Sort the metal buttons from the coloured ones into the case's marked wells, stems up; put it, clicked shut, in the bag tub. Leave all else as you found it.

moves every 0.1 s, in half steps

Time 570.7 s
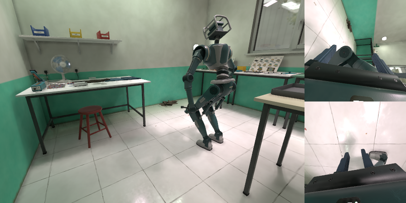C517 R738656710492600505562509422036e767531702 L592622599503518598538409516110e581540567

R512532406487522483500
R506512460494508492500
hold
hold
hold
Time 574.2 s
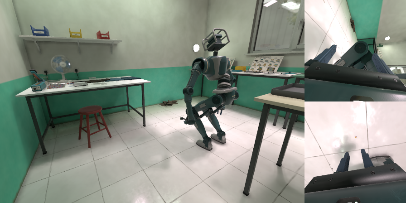C517 R740693698500600500555500416036e765567696 L592654599503518598538409515110e584573568

R498540500e500540500 L500540500e498540498
R500538500e502540500 L500538500e496538498
R500542500e500542500 L500542498e500542500
R500540500e500540500 L500542500e500542500
R500540500e502540500 L500540500e498540500
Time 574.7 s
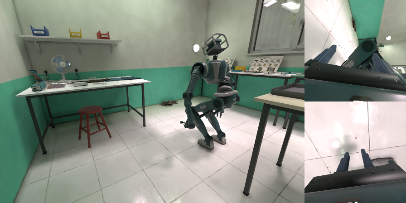C517 R740704698500600500555500416036e765578696 L592665599503518598538409516110e584584568

R502540500e500540500 L500540500e500540500
R500540500e500540500 L498540500e500540500
R498540500e500540500 L500542500e502540500
R500540500e502540500 L500540500e498540500
R500542500e500542500 L502542500e500542500
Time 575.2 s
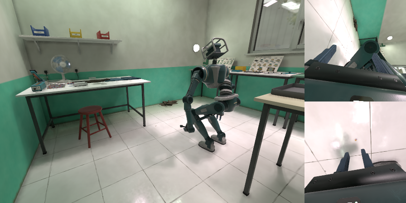C517 R740714698500600500555500416036e765589696 L592675599503518598538409516110e583595568

R500542500e500542500 L500540500e498540500
R500544500e500542500 L500542500e500542500
R500542500e500542500 L498542500e500542500
R500538500e502540502 L500540500e498540500
R500540500e502540502 L500540500e498540500
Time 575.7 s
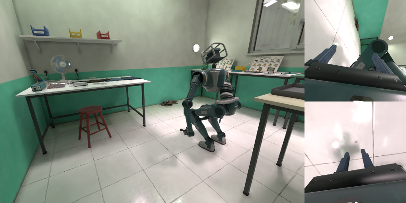C517 R740726698500600500555500416036e765600696 L592687599503518598538409515110e583606568

R500542502e500542500 L500542500e500542500
R500538500e502540500 L500540500e498538498
R500532500e506534502 L500532500e488532495
R500524500e508526502 L500524500e486524495
R500516500e504516500 L500514500e492516500
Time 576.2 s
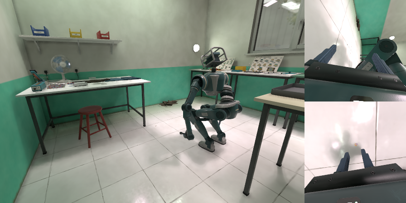C517 R740735698500600500555500416036e766610697 L592696599503518598538409516110e581615567

L500506500e500508500
hold
L500502500
hold
hold
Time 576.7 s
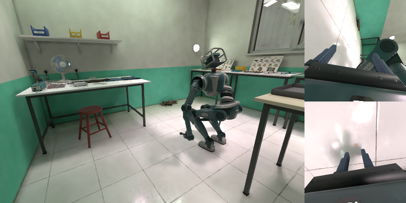C517 R740736698500600500555500416036e766611697 L592697599503518598538409516110e581616567

hold
hold
hold
hold
hold
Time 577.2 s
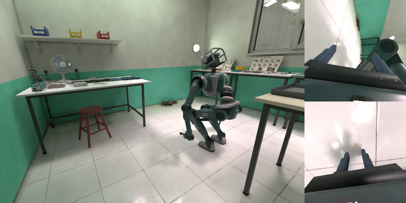C517 R740736698500600500555500416036e766611697 L592697599503518598538409516110e581616567

hold
hold
hold
hold
hold
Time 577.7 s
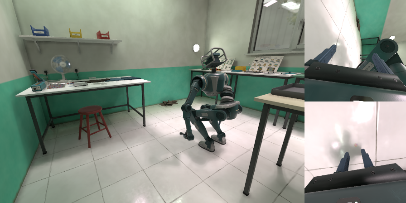C517 R740736698500600500555500416036e766611697 L592697599503518598538409516110e581616567

hold
hold
hold
hold
hold
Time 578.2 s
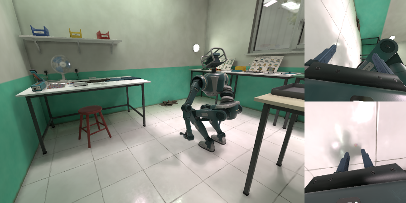C517 R740736698500600500555500416036e766611697 L592697599503518598538409516110e581616567

hold
hold
hold
hold
hold
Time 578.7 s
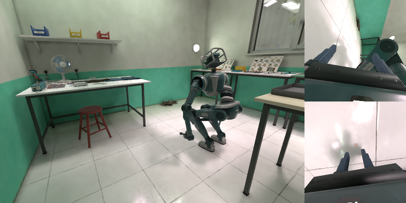C517 R740736698500600500555500416036e766611697 L592697599503518598538409516110e581616567

hold
hold
hold
hold
hold
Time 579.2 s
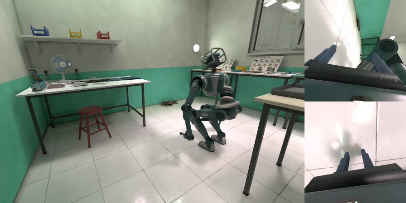C517 R740736698500600500555500416036e766611697 L592697599503518598538409516110e581616567

hold
hold
hold
hold
hold
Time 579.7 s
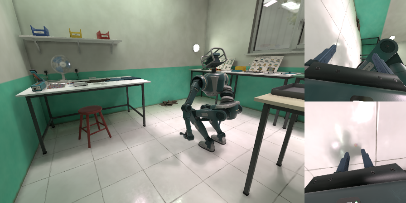C517 R740736698500600500555500416036e766611697 L592697599503518598538409516110e581616567

hold
hold
hold
hold
hold
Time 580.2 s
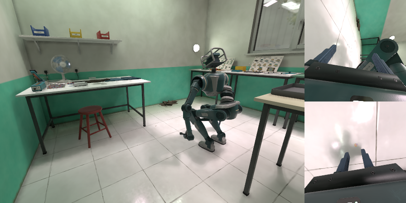C517 R740736698500600500555500416036e766611697 L592697599503518598538409516110e581616567

hold
hold
hold
hold
hold
